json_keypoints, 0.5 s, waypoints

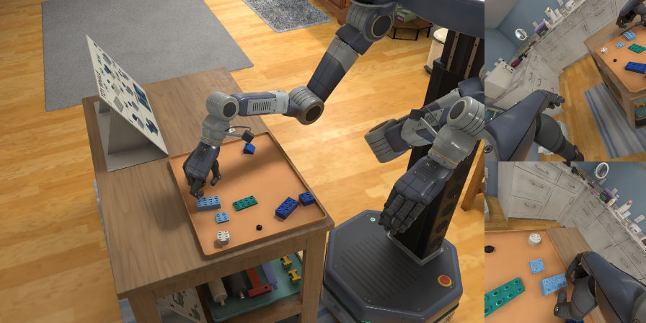R 654 -179 55, -1 -1 -100, 93 36 -1, 20, tips 17 22 107, 17 71 108, 7 44 74, -10 40 66, -21 39 59. L 382 239 180, 0 0 -100, -100 0 0, 96, tips 15 12 123, 21 -106 124, 4 -106 125, -13 -107 122, -28 -104 102. Camera 1009 638 920, -38 -65 -65, -84 53 -5
{"right": {"points": [655.1, -178.8, 174.8, 635.2, -186.8, 55.0, 672.7, -172.1, 54.6], "thumb": [16.9, 22.2, 106.5], "index": [16.7, 71.1, 108.0], "middle": [6.6, 43.7, 73.7], "ring": [-10.3, 40.0, 65.6], "little": [-21.4, 38.9, 59.3]}, "left": {"points": [382.0, 239.1, 299.9, 324.1, 238.9, 179.9, 440.1, 238.8, 179.9], "thumb": [15.1, 12.0, 123.1], "index": [21.1, -105.7, 124.2], "middle": [4.0, -106.2, 125.3], "ring": [-12.5, -106.9, 121.5], "little": [-28.1, -104.4, 102.2]}}

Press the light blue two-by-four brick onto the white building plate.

{"right": {"points": [659.1, -173.9, 165.7, 640.1, -181.5, 45.7, 677.7, -166.7, 45.6], "thumb": [16.8, 22.2, 106.5], "index": [16.5, 71.1, 108.0], "middle": [6.6, 43.6, 73.4], "ring": [-10.3, 40.0, 65.4], "little": [-20.9, 38.6, 57.8]}, "left": {"points": [381.8, 238.0, 300.2, 323.7, 238.1, 180.3, 439.7, 238.1, 180.1], "thumb": [15.0, 12.0, 123.1]}}
